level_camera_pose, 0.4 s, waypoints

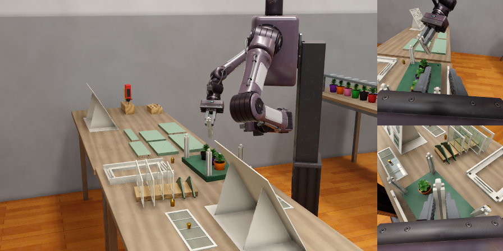R 96 520 2013, -17 68 -71, -97 0 23, 19. L 249 487 1834, -37 27 89, 93 0 38, 34. Base. Camera 732, 0 26 97, 100 1 0
R524630753483568429403500523019 L562622708463527589593500538034 B500500500

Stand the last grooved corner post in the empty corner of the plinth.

R529631764450552431419500559000
